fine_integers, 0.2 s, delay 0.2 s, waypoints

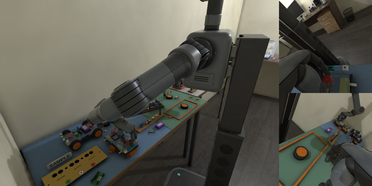R 266 -369 122, 0 1 -100, 12 99 1, 31, tips 17 14 109, 27 79 110, 6 44 75, -13 40 67. L 338 310 67, 1 -1 -100, 93 37 0, 14, tips 18 -32 122, 25 -64 124, 6 -60 123, -13 -42 57. Base. Camera -37 802 632, 46 -78 -42, -87 -49 -4
26649,-36895,12158,-1844,-31324,-93,3135,1710,1371,10919,2691,7914,11010,560,4399,7479,-1310,4022,6665,33834,31037,6725,17610,25885,-58,1356,1753,-3163,12244,2505,-6383,12416,560,-5955,12329,-1350,-4229,5695,0,0,0

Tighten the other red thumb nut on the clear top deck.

26695,-36918,12177,-1714,-31337,-101,3135,1701,1324,10919,2662,7952,11032,560,4400,7490,-1316,4021,6675,33845,31037,6520,15583,27154,-46,0,2429,-7720,9501,2303,-3762,11260,560,-3859,11120,-1326,-4101,5804,8,3,4
